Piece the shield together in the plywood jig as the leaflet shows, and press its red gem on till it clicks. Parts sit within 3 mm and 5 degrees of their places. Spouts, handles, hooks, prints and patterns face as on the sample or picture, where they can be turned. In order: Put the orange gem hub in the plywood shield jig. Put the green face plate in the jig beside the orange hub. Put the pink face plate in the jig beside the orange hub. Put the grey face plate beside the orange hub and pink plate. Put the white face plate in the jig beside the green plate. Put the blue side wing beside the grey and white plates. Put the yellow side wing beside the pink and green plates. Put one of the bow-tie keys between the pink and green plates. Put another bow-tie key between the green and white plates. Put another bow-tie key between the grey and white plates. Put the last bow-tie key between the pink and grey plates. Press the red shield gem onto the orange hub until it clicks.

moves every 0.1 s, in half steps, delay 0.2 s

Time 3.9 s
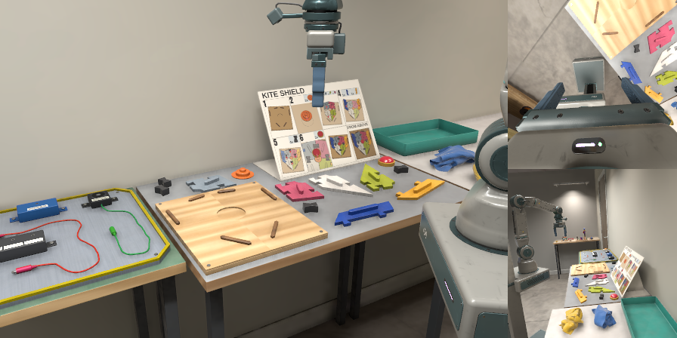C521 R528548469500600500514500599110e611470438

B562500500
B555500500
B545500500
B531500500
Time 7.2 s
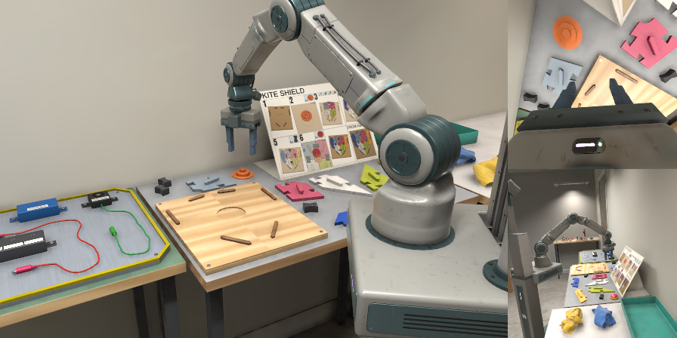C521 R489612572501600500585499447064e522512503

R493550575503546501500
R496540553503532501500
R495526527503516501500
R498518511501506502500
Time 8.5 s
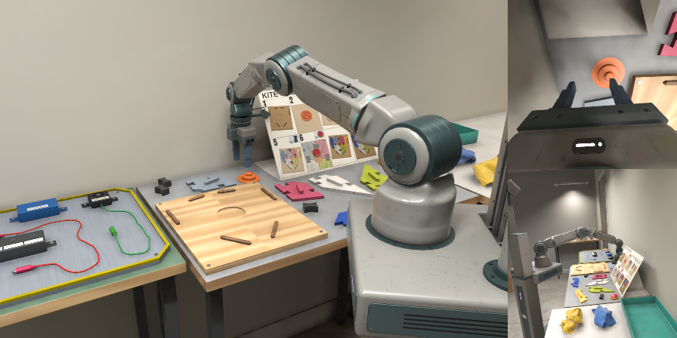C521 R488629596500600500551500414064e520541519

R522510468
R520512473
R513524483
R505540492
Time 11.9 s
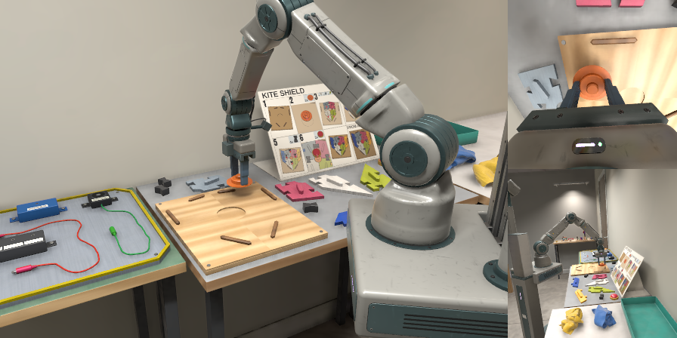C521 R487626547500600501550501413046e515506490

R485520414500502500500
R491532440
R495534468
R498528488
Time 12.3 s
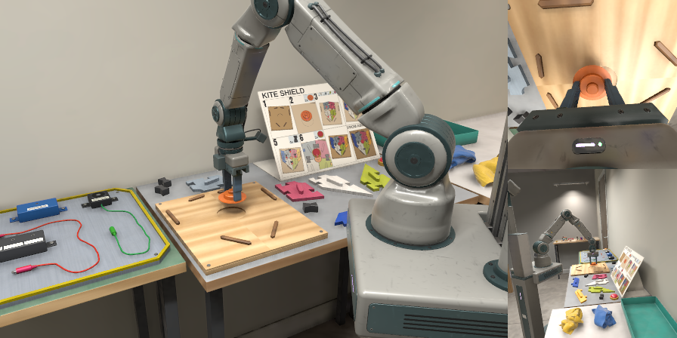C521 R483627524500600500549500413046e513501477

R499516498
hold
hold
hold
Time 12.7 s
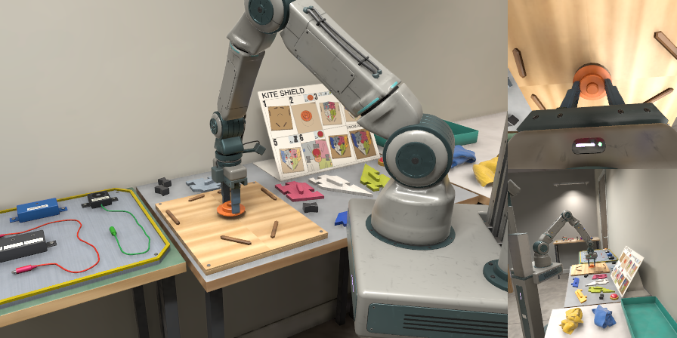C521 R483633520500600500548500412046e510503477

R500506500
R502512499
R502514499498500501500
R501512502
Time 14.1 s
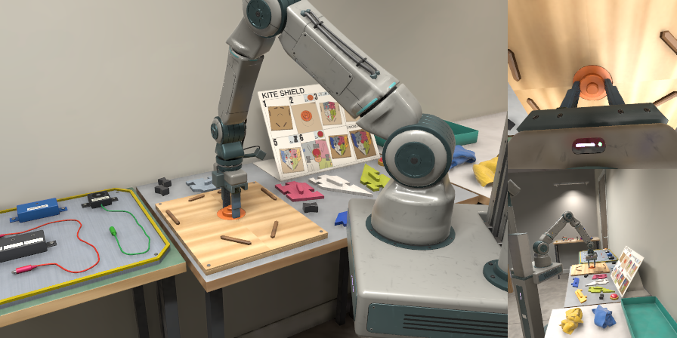C521 R483636520500600499548499412046e509505479

R500502500
R500492500
R500478500
R505458502500498500500
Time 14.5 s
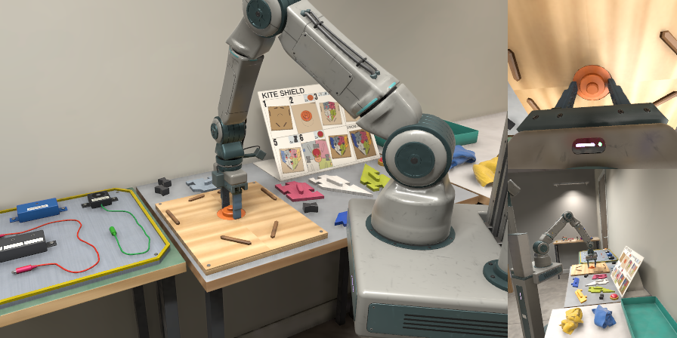C521 R483636520500600499548499412058e509505479

R518444508500494500500
R537444520500488500470
R562460535500480500500
R588480548500472500500
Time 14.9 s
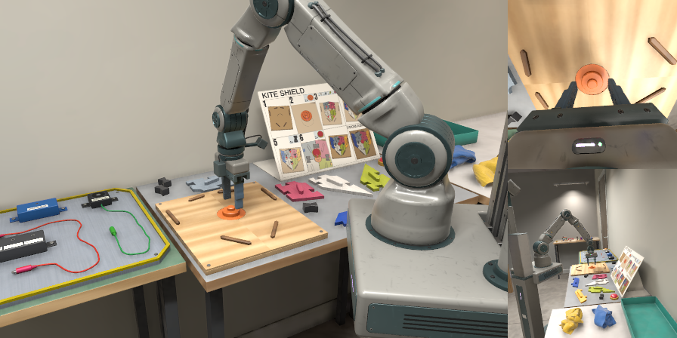C521 R485627521500600499550500414058e513500477

R608494561500464500500
R618498565500460500500
R621500568499460498500
R621500568499460498500
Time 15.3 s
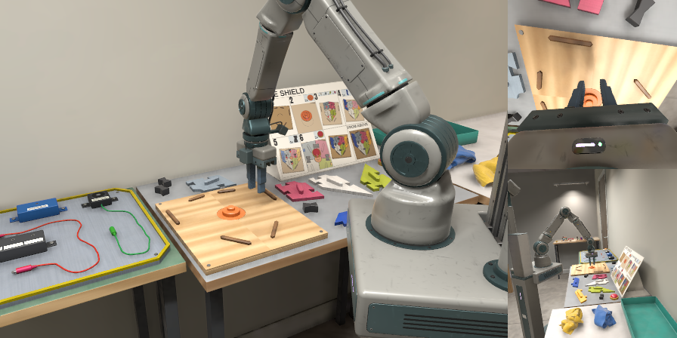C521 R503624531499600500567500426028e523495483

R620502566500458500500e579498558
R620500566500458500500e583500557
R621500568502460499500
R621500568502460499500
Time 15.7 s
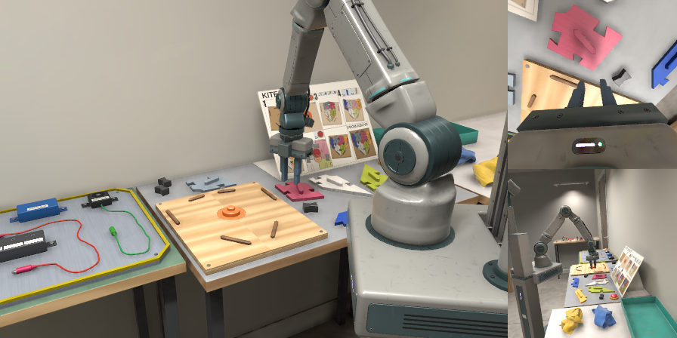C521 R527624545499600499585500448028e538493495

R620500566500460500500
R622500566499458498500
R620500566500458500500
R619500567500460500500
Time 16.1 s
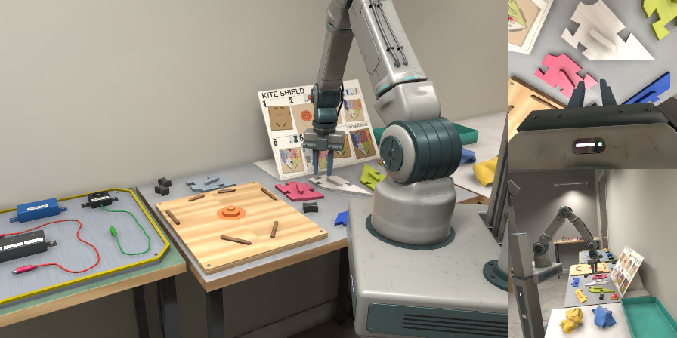C521 R551623558499600500596501473028e554495505

R620500566500460500500
R615502564502460499500
R609504560502464499500
R590514548500470500500
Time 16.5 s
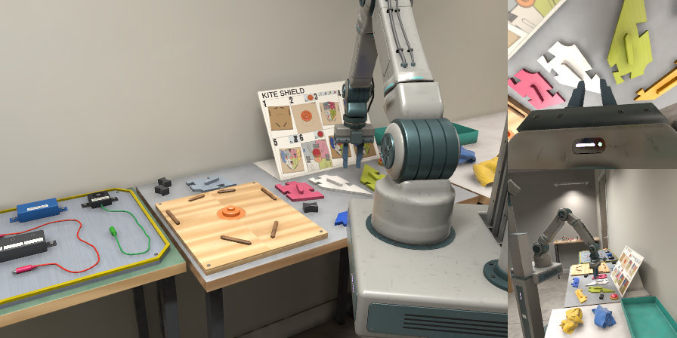C521 R575624572499600500600501502028e570499512

R566526535500478500500
R538534522500486500500
R517532511
R503522503502498499500
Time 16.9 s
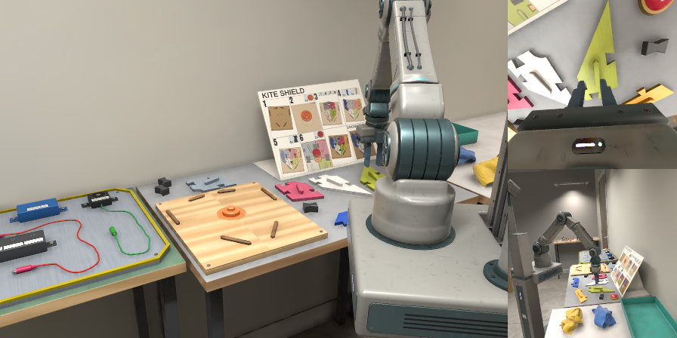C521 R591627581499600500598501521028e583506518

R500510500
hold
hold
R500512500
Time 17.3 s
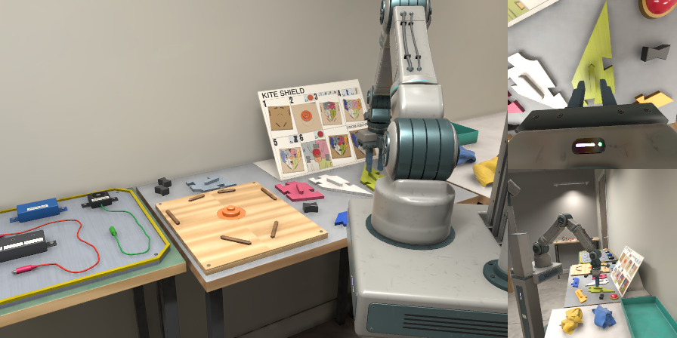C521 R593631582499600501597501523028e585510521

R501522502
R501530502
R499528503
R500522500
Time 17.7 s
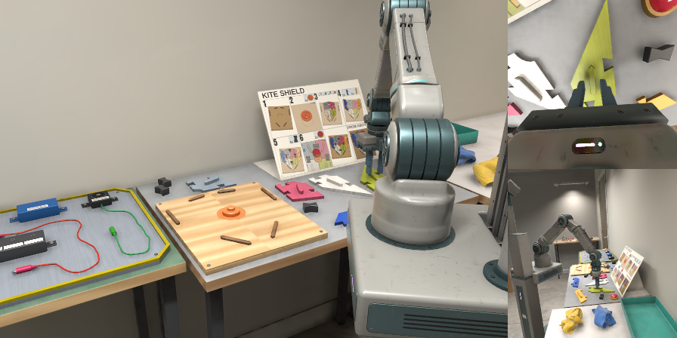C521 R593634582499600500597501523028e585511522

R501514502499500498500
hold
R500504500500500500472
hold
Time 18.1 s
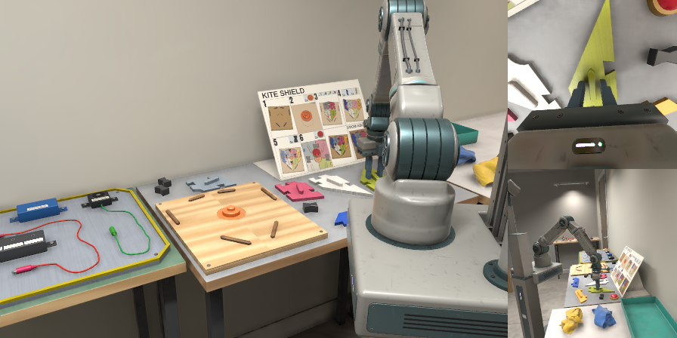C521 R593637582500600500597500523028e585514524

hold
hold
hold
hold
R499488498
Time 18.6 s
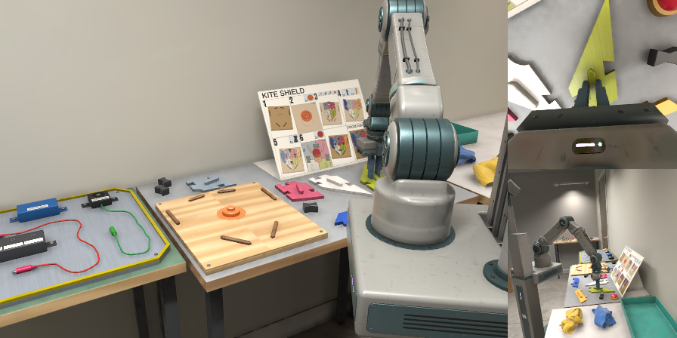C521 R593637582499600500597501522012e585514524

R499470498
R493446494500494500500
R484436487500484500500
R467446474500466500500
R447466460499446498500
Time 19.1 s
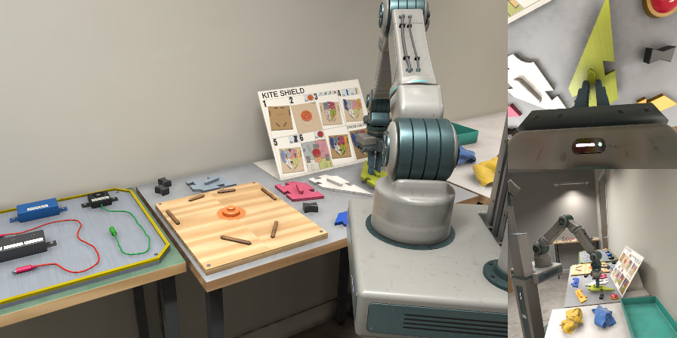C521 R592632582500600500597500524012e584510521

R428484443497428499500e493462469
R416494433498414501500
R412498428500408500500
R410498429500406500500
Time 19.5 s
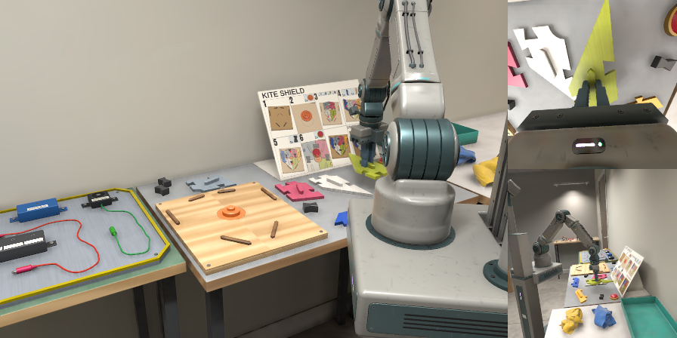C521 R583624574500600500584500555012e582502514

R407498428498406501500
R409500427498406501500
R409500427500406500500
R407500428500408500500
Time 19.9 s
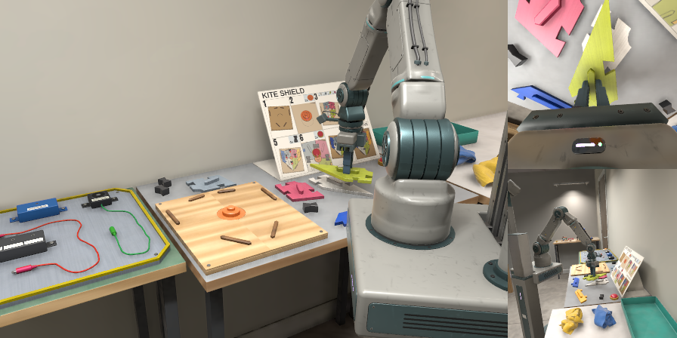C521 R565624560500600500533500594012e579496509

R408500429500408500500
R410500429498406501500
R409498427498406501500
R409498427498408501500
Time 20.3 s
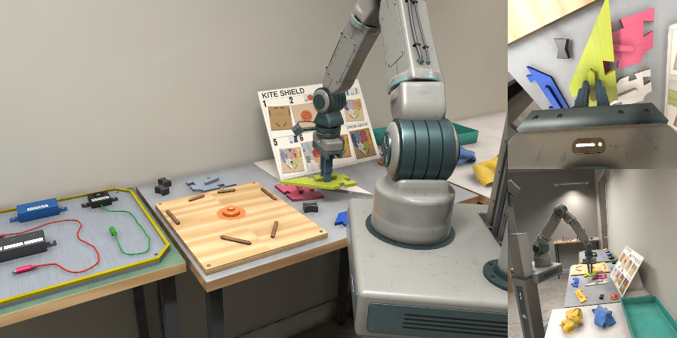C521 R547624545500600500470500595012e573492505

R409500427501408502500
R407500428501406502500
R409500427500406500500e468510505
R410500429498408501500e467514510
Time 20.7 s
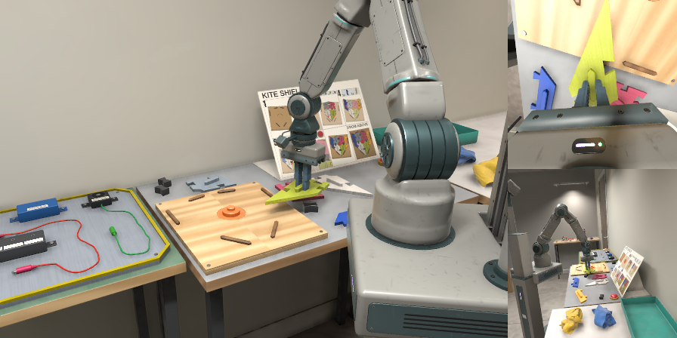C521 R529624531500600500418500557012e567491504

R416500433498414501500e466516511
R424502438498422501500
R442512451500440500500
R460522468501458502500
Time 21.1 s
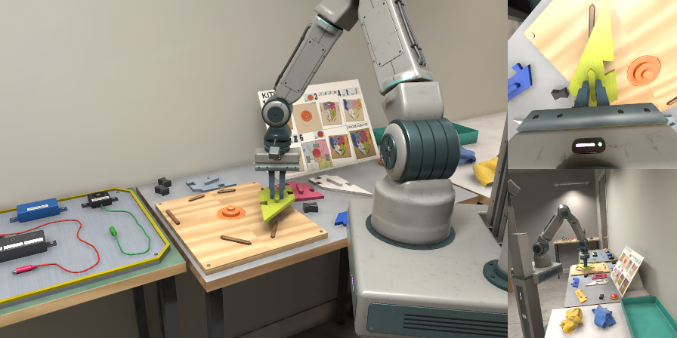C521 R511624517500600500400500496012e560493505

R479524484501478502500
R492520495
R499512498
R502506499500500500500
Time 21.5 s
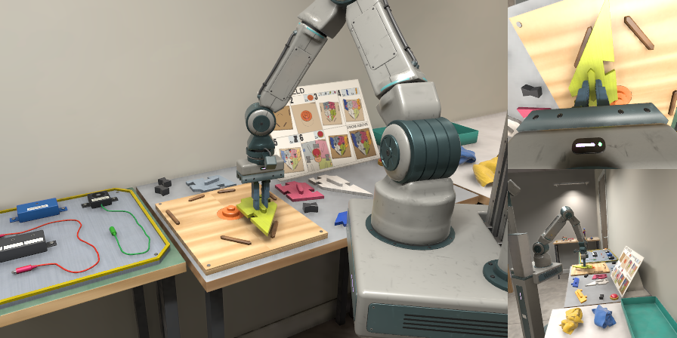C521 R502628510500600500407500464012e553497507

hold
hold
R500498500
hold
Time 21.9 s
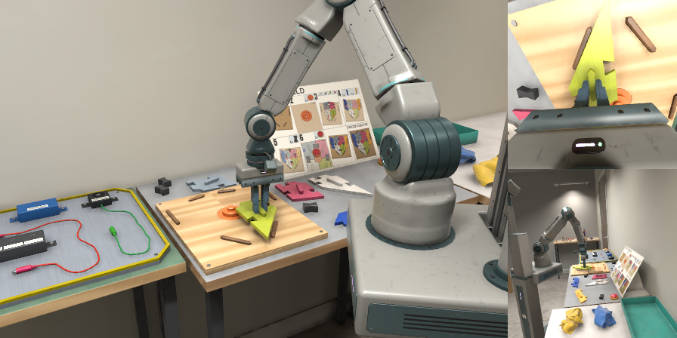C521 R502629509500600500407500464012e551498508

R499500503499500498500
R499504503
R498506501
R500508500
R500512500
R500514500
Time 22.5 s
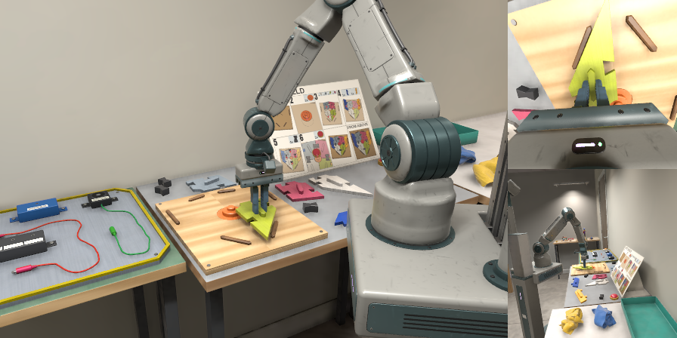C521 R502630510500600499407500464012e551499508

R500514500
R500508500
R500504500
hold
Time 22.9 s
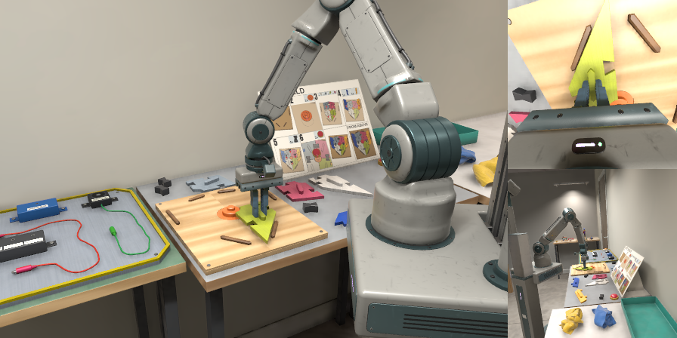C521 R502632510500600499407500464012e549500509

hold
hold
R500500500500498500510
hold
hold
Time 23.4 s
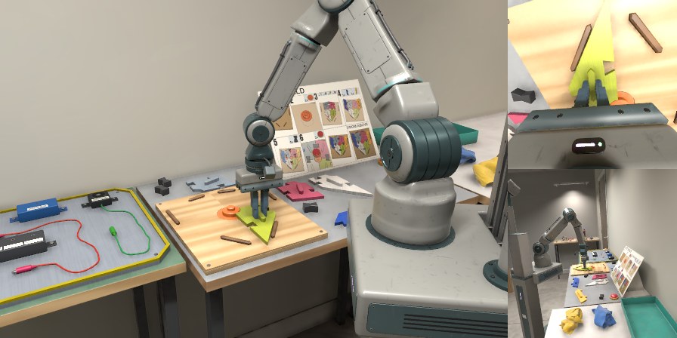C521 R502633510500600499407500464012e549501509

hold
R500492500
R500478500
R504464505500502500500
R511454517500504500500
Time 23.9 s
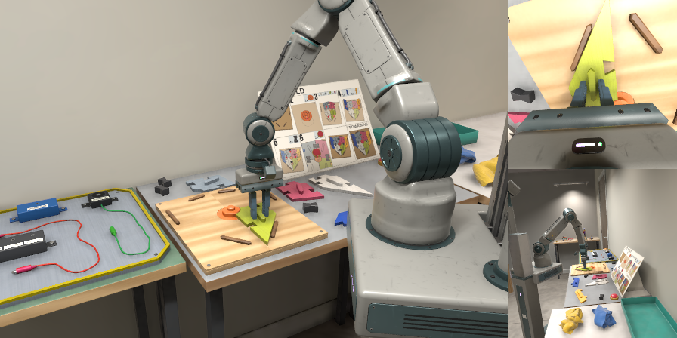C521 R502633510500600499407500463022e549501509

R525458538500506500506
R538472563500510500500
R553490587500514500500
R565498606500518500500
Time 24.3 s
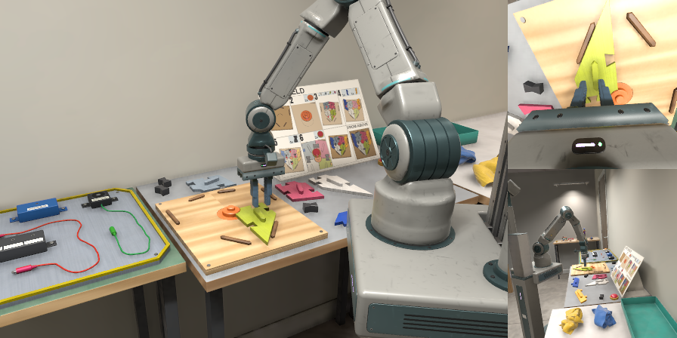C521 R504625513500600500406500465022e556496507

R573500616500520500500
R576500619500520500500e569526532
R573504616500520500500e565532532
R568506609500518500500
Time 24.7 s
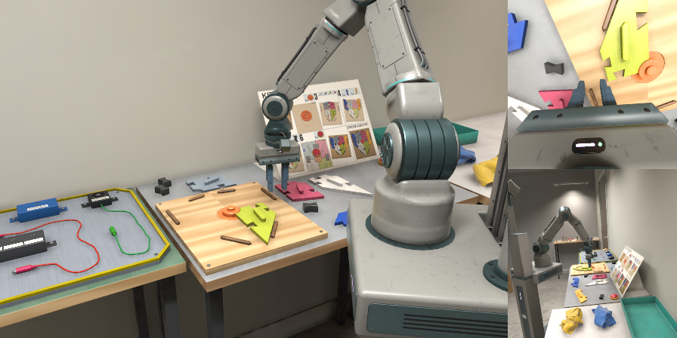C521 R516623533500600499403500476028e568498511

R555514591502514499500
R541526564502510499500
R525534538502506499500
R511532517500504500500
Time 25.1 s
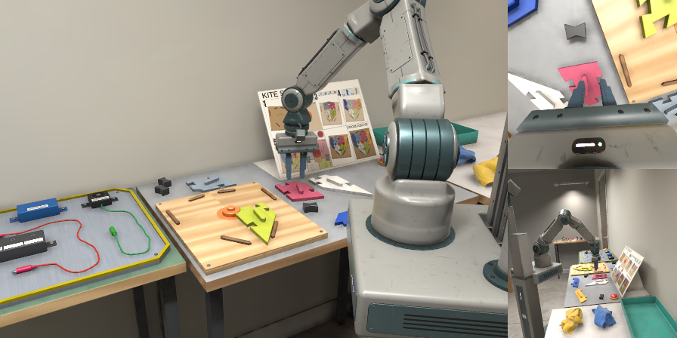C521 R529624554500600499401500488028e580505517

R504522505
R500510500
hold
hold
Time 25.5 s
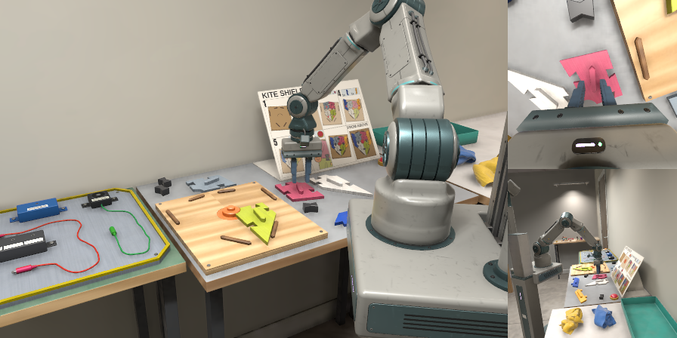C521 R533631559500600499400500491028e580510521

R498500501
R498502501
R497510499
R499520498502500499500
R499528498
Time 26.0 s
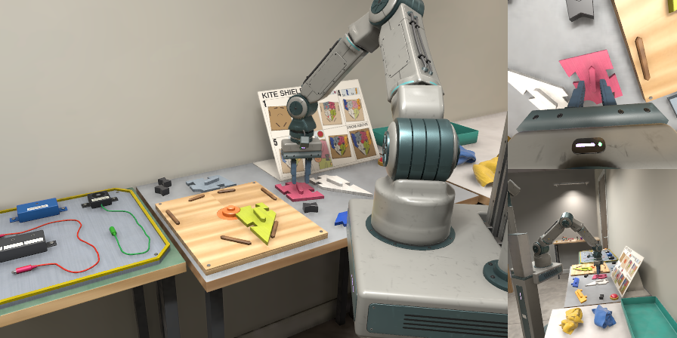C521 R532631559500600499400500491028e580510521

R499528498
R499520498
R500512500
hold
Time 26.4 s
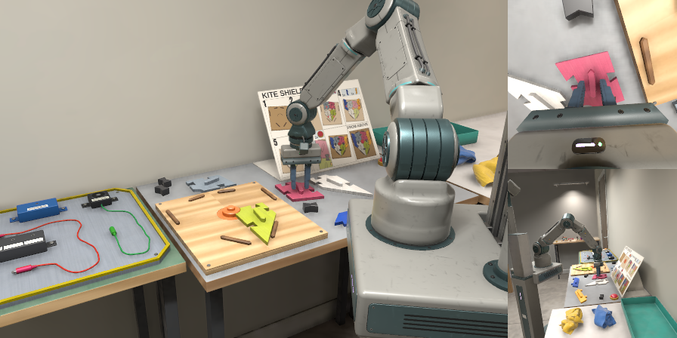C521 R532636559500600500400500491028e578512523

hold
R500500500500498500472
hold
R500500500500500500500
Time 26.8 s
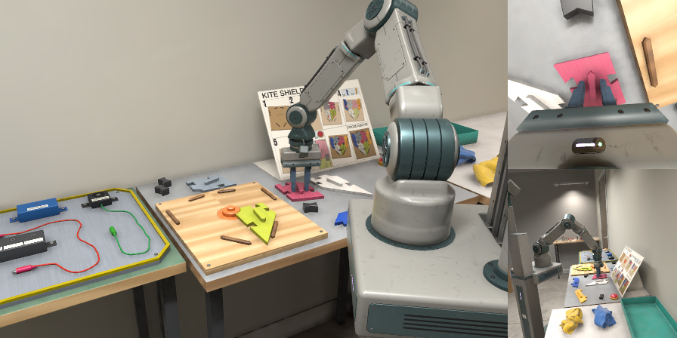C521 R532637559500600500400500491028e578513524

hold
hold
hold
R500486500
R500468500
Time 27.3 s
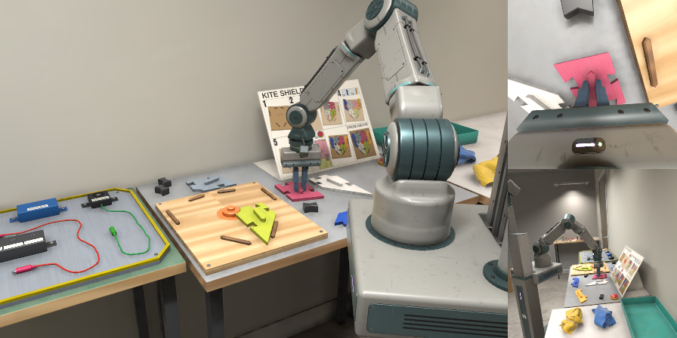C521 R532637559500600500400500491012e578513524

R496446500500506500500
R492436496500516500500
R480446492500534500500
R472466489500550500500
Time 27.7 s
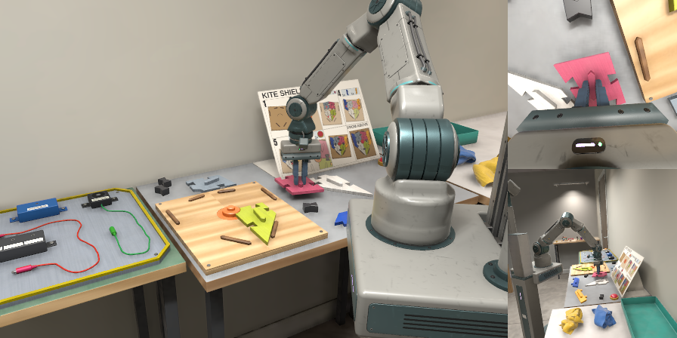C521 R532630559500600500400500493012e579510521

R461484487500566500500
R456494484500578500500
R453498483500586500500e445490488
R453500481500588500500e445492488
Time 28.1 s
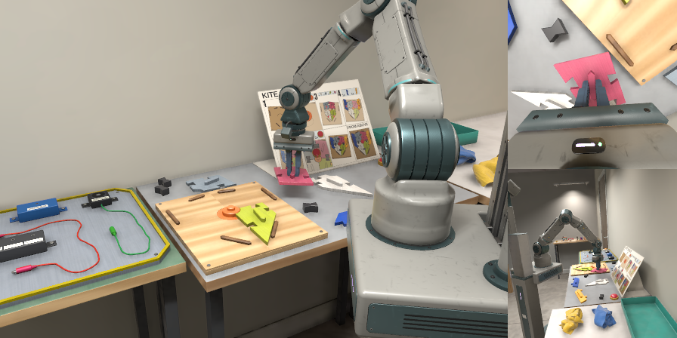C521 R526624557500600500405500530012e574504517

R453500483500588500500
R451498482500588500500
R451498482500588500500
R451500482500588500500
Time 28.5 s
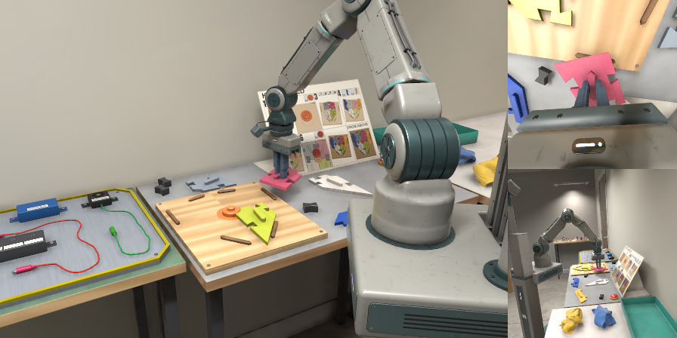C521 R516624553500600500439500579012e563502514

R453500483500588500500
R451500484500588500500
R451498484500588500500
R451498482500588500500
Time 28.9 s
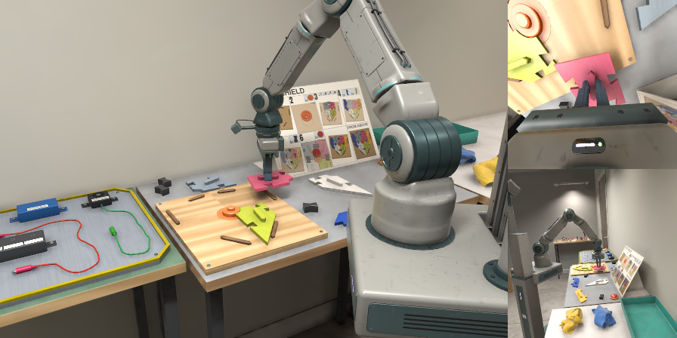C521 R507624550500600499496501600012e551501510

R453498481500588500500
R453500481500588500500
R453500483500588500500
R453500483500586500500
